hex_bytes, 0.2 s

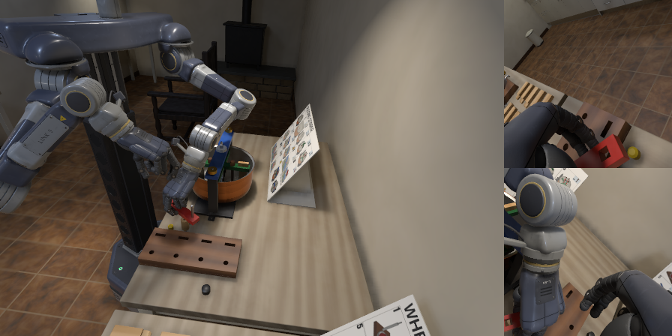R -218 413 539, 0 100 1, 100 0 8, 44, tips 15 17 124, 24 76 125, 6 76 125, -10 40 66, -22 39 59. L -197 588 600, 1 100 0, 59 0 81, 23, tips 15 -26 125, 24 -64 126, 6 -64 125, -10 -43 56, -22 -42 51. Base. Camera 696, 4 57 82, 100 -7 0

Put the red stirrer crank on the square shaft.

6BE8EE9A48008008008AD8008008008008008008008008008008008008008008008339296668047FF9B7E9D800800800800800800800800800800800800800800800800800800
